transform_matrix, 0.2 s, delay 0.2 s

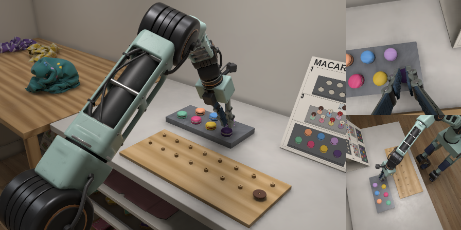R 756 -20 871, 42 -12 -90, -15 -99 6, 13. Camera -259 -383 1421, 78 43 -44, 47 -88 -3
matrix: 0.893 -0.146 0.425 0.756 -0.106 -0.987 -0.116 -0.020 0.437 0.059 -0.898 0.871; gripper: 0.013

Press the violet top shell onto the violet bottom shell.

matrix: 0.893 -0.146 0.425 0.756 -0.106 -0.987 -0.116 -0.020 0.437 0.059 -0.898 0.864
